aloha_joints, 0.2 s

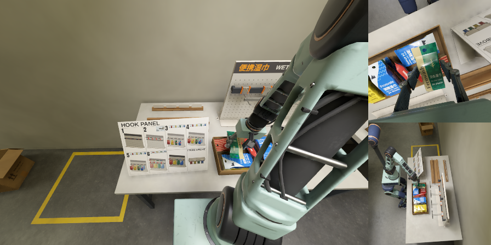R joints 20 12 -8 137 15 27 -34, 346 -134 143, 11 4 -99, 11 99 5, 66. Torso joints 322. Base. Camera -2 134 716, 66 -1 -75, -2 -100 0
[0.347, 0.211, -0.136, 2.385, 0.260, 0.479, -0.593, 0.48, 0.322, 0.000, 0.000, 0.000]

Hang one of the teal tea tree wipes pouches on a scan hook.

[0.497, 0.220, -0.164, 2.307, 0.449, 0.585, -0.634, 0.47, 0.322, 0.000, 0.000, 0.000]
